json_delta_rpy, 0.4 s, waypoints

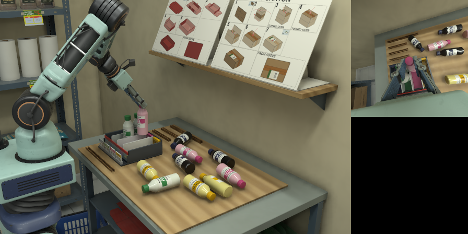R 507 220 232, 61 1 -79, 1 -100 0, 25. Base. Camera -231 -1136 726, 53 78 -34, 83 -56 -1

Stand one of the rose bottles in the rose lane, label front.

{"arm": {"position": {"x": 4.8, "y": 1.7, "z": -39.1}, "rotation": {"roll": -0.1, "pitch": -0.5, "yaw": -0.1}, "grip": 0.00}}
